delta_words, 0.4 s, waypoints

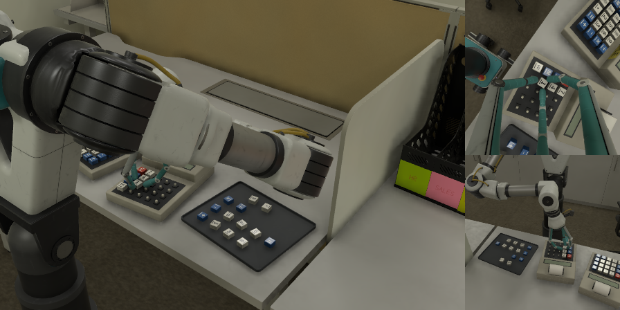R -224 772 1058, -26 95 17, 52 -1 85, 24, tips 0 -18 199, 15 8 199, -17 10 199. Camera 821, 1 55 84, 100 -1 0

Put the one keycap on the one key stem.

R left 1 up 3 away 1 tipnear 1 tipright 1 open 1t500500500i502502501m501499500
